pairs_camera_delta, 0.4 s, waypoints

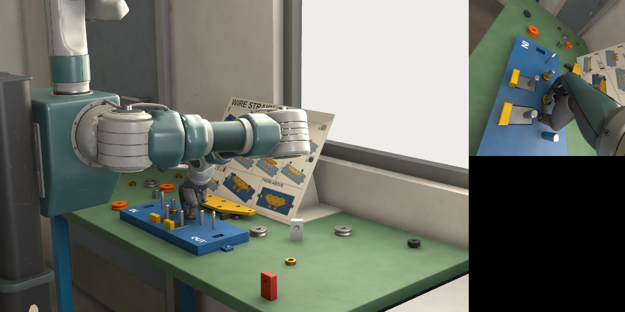R -120 164 1808, 0 98 21, -32 -20 93, 10, tips 18 29 107, 18 63 108, 6 45 63, -10 42 56, -22 41 51. Base. Camera 602, -2 -97 -23

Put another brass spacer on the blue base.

position x=+0 y=+4 z=+1 rotation rx=+0.1 ry=+0.0 rz=-0.1 grip=+2 thumb thumb_x=+0 thumb_y=-2 thumb_z=+0 index index_x=+0 index_y=+1 index_z=+0 middle middle_x=+0 middle_y=-1 middle_z=+0 ring ring_x=+0 ring_y=-1 ring_z=+0 little little_x=+1 little_y=-1 little_z=+1 | base forward=+0 left=+0 turn_left=+0.0
